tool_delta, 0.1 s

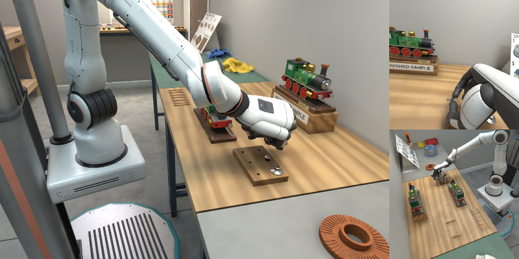R 216 358 610, 22 87 44, 97 -17 -14, 2, tips 24 49 154, 26 81 156, 9 62 97, -14 58 86, -31 57 78. Base. Camera 1260, 0 48 88, 100 -1 0

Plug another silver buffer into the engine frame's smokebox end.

R510452487500510487499t501503499i500499499m500500501r500500500l500500501
